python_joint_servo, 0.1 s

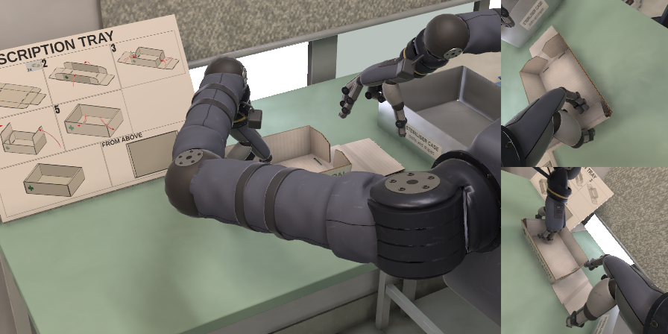R joints 91 46 -89 120 58 -68 59, 522 -100 139, 5 2 -100, 93 37 6, 96, tips 15 -12 123, 24 104 125, 6 106 125, -10 41 67, -22 39 60. L joints 76 24 -76 68 84 -86 -55, 601 147 36, 5 44 -90, 9 89 44, 37, tips 15 -23 124, 23 -74 125, 6 -75 125, -10 -40 61, -21 -40 56. Torso joints 676. Base. Camera -473 782 882, 72 -44 -54, -53 -84 -1
right.servo_j([1.594, 0.798, -1.559, 2.086, 1.014, -1.181, 1.024])
right.gripper.move(0.096)
right.move_thumb(0.015, -0.012, 0.123)
right.move_index(0.024, 0.104, 0.125)
right.move_middle(0.006, 0.106, 0.125)
right.move_ring(-0.010, 0.041, 0.067)
right.move_little(-0.022, 0.039, 0.060)
left.servo_j([1.333, 0.427, -1.331, 1.182, 1.468, -1.504, -0.955])
left.gripper.move(0.037)
left.move_thumb(0.015, -0.023, 0.124)
left.move_index(0.023, -0.074, 0.125)
left.move_middle(0.006, -0.075, 0.125)
left.move_ring(-0.010, -0.040, 0.061)
left.move_little(-0.021, -0.040, 0.056)
torso.move(0.676)
base.move(0.000, 0.000, 0.000)

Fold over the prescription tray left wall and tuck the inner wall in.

right.servo_j([1.594, 0.797, -1.559, 2.085, 1.015, -1.181, 1.023])
right.move_thumb(0.016, -0.012, 0.123)
right.move_index(0.024, 0.106, 0.124)
right.move_ring(-0.010, 0.041, 0.066)
right.move_little(-0.021, 0.039, 0.060)
left.servo_j([1.334, 0.428, -1.335, 1.179, 1.462, -1.508, -0.955])
left.gripper.move(0.021)
left.move_thumb(0.015, -0.036, 0.121)
left.move_index(0.023, -0.069, 0.124)
left.move_middle(0.006, -0.067, 0.123)
